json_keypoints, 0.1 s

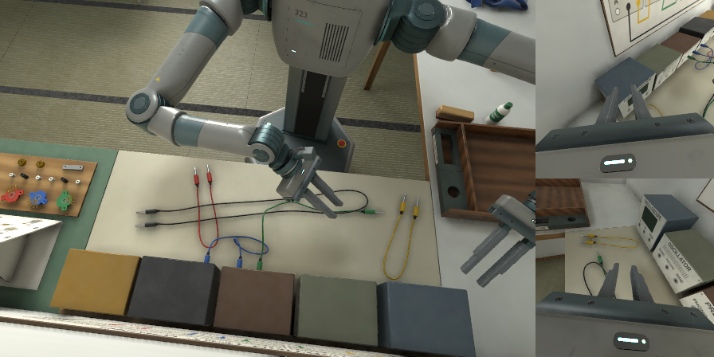R 548 166 119, 17 78 -60, 98 -21 0, 28. L 642 471 224, 74 -35 -57, -43 -90 0, 28. Camera 865 76 925, -39 -11 -91, -30 95 1
{"right": {"points": [527.5, 72.6, 192.0, 525.0, 171.1, 119.4, 571.4, 160.9, 119.6]}, "left": {"points": [553.6, 513.2, 292.4, 632.0, 449.3, 223.6, 652.5, 492.3, 223.5]}}

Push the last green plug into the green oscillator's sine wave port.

{"right": {"points": [513.5, 117.5, 161.6, 483.1, 215.4, 94.8, 530.5, 218.6, 94.9]}, "left": {"points": [553.5, 513.2, 292.4, 631.9, 449.3, 223.5, 652.4, 492.2, 223.4]}}
